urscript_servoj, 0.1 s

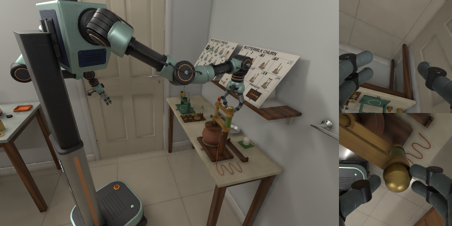R joints 47 32 49 21 -100 64, 582 -528 355, -1 0 -100, 9 -100 0, 36, tips 0 -27 145, 12 25 146, -12 27 147. L joints -51 10 136 6 -63 -87, 242 248 230, 37 -4 -93, 9 100 -1, 54, tips 0 36 146, 12 -35 146, -12 -35 147. Torso joints 938. Base. Camera -237 -863 758, 63 61 -48, 71 -71 3
servoj([0.8239, 0.5554, 0.8506, 0.3739, -1.7483, 1.1209]) # right
rq_move(183) # right
set_thumb([0.000, -0.027, 0.145]) # right
set_index([0.012, 0.025, 0.146]) # right
set_middle([-0.012, 0.027, 0.147]) # right
servoj([-0.8871, 0.1796, 2.3746, 0.1032, -1.0973, -1.5256]) # left
rq_move(146) # left
set_thumb([0.000, 0.036, 0.146]) # left
set_index([0.012, -0.035, 0.146]) # left
set_middle([-0.012, -0.035, 0.147]) # left
set_torso([0.938])
set_base([0.000, 0.000, 0.0000])

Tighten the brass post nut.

servoj([0.8280, 0.5539, 0.8431, 0.3717, -1.7448, 1.1181]) # right
rq_move(170) # right
set_thumb([0.000, -0.029, 0.146]) # right
set_index([0.012, 0.029, 0.146]) # right
set_middle([-0.012, 0.029, 0.147]) # right
servoj([-0.8859, 0.1790, 2.3742, 0.1032, -1.0984, -1.5261]) # left
